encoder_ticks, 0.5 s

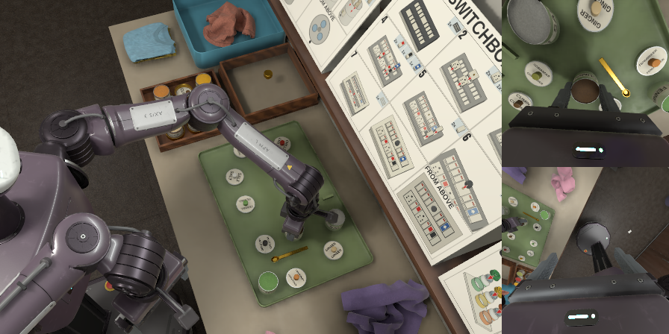R joints 170 23 -119 114 -68 68 -157, 334 -80 491, 0 0 -100, -48 -88 0, 110. L joints 83 33 -109 61 -67 5 104, 579 268 43, 0 0 -100, -29 -96 0, 51. Torso joints 793. Base. Camera 503 -262 1327, -5 48 -87, 99 12 1
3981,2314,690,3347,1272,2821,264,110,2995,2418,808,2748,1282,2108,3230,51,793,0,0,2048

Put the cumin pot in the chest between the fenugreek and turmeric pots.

3981,2314,691,3348,1272,2822,266,110,3036,2561,825,2909,1248,2076,3234,41,793,0,0,2048
